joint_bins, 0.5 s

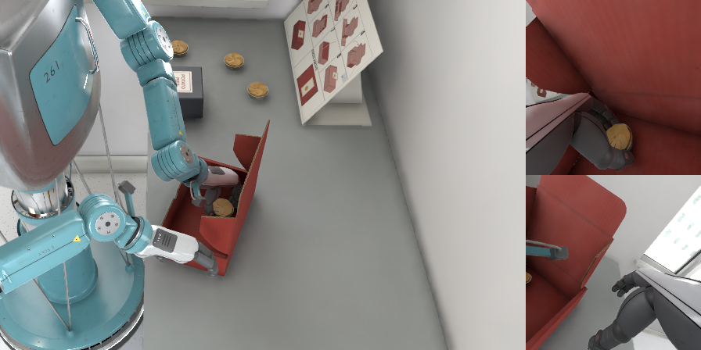R joints 7 44 -35 123 5 -59 59, 419 -202 916, 17 17 -97, 98 -3 17, 84, tips 15 -3 125, 21 97 125, 4 96 125. L joints 35 0 -72 70 -8 -90 122, 447 20 802, 15 -13 -98, -63 -77 0, 44, tips 15 -10 124, 21 -69 125, 4 -70 125. Torso joints 407. Base. Camera 567 -756 1956, -4 61 -79, 97 20 11

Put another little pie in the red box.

128 128 128 128 128 128 128 223 128 128 128 128 128 128 128 128 128 128 128 128 128 128 128 128 235 128 141 128 128 107 128 128 107 128 128 128 128 128
